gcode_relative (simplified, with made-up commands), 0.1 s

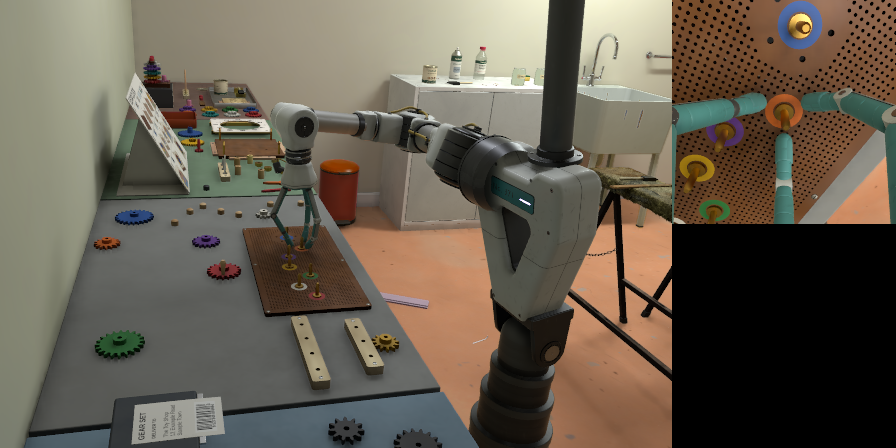R 301 -499 27, -6 1 -100, -99 13 6, 34, tips 0 -24 200, 20 12 200, -21 12 200. Base. Camera 741 794 625, -35 -86 -37, -93 36 6

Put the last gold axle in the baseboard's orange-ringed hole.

G91 G1 X0.3 Y0.2 Z11.2 A0.0 B0.0 C0.0 S34.6
M100 (thumb) 0.0 2.1 -0.3
